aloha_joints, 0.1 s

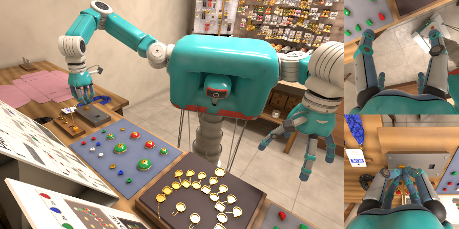R joints 46 123 -49 121 114 -73 -4, 313 -503 54, 0 0 -100, 94 34 1, 2, tips 0 -7 122, 8 0 123, 0 8 123, -7 0 122. L joints 92 55 -59 94 -80 105 -28, 485 202 120, -1 0 -100, 0 -100 0, 126, tips 0 73 123, 73 0 123, 0 -73 123, -73 0 123. Torso joints 314. Base. Camera 893 -3 431, -83 -20 -53, -25 97 3
[1.608, 0.954, -1.023, 1.649, -1.404, 1.834, -0.497, 1.00, 0.000, 0.073, 0.123, 0.073, 0.000, 0.123, 0.000, -0.073, 0.123, -0.073, 0.000, 0.123, 0.806, 2.141, -0.848, 2.103, 1.986, -1.275, -0.063, 0.01, 0.000, -0.007, 0.122, 0.008, 0.000, 0.123, 0.000, 0.008, 0.123, -0.007, 0.000, 0.122, 0.314, 0.000, 0.000, 0.000]

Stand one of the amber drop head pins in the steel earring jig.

[1.607, 0.955, -1.023, 1.649, -1.404, 1.833, -0.497, 1.00, 0.000, 0.073, 0.123, 0.073, 0.000, 0.123, 0.000, -0.073, 0.123, -0.073, 0.000, 0.123, 0.820, 2.150, -0.830, 2.090, 2.007, -1.307, -0.073, 0.12, 0.000, -0.016, 0.122, 0.016, 0.000, 0.123, 0.000, 0.017, 0.123, -0.016, 0.000, 0.122, 0.314, 0.000, 0.000, -0.001]
